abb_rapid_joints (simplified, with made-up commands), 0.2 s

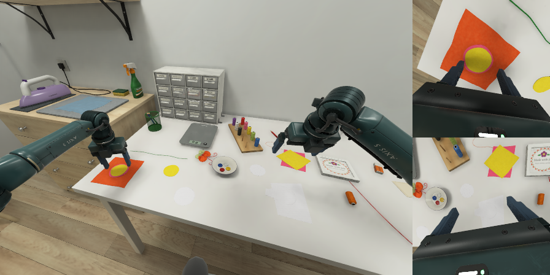R joints 54 57 -36 118 -120 104 52, 477 -308 183, 41 -8 -91, -17 -98 1, 110. L joints 71 39 -68 59 -108 90 24, 589 334 44, 3 -1 -100, 11 -99 1, 75. Torso joints 314. Base. Camera 117 -5 499, 82 -5 -58, -6 -100 0
T_ROB_R: MoveAbsJ [53.5,56.9,-36.3,117.6,-119.8,103.7,51.6], v10, fine, tool0;
T_ROB_R: g_MoveTo 110.0;
T_ROB_L: MoveAbsJ [70.9,38.7,-67.5,59.4,-108.0,89.5,23.8], v10, fine, tool0;
T_ROB_L: g_MoveTo 75.1;
Set_torso [313.9];
Set_base [0.0,0.0,0.0];

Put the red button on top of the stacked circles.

T_ROB_L: MoveAbsJ [71.2,39.6,-67.1,69.0,-107.9,90.5,27.5], v300, fine, tool0;
Set_base [-0.2,-0.1,0.0];
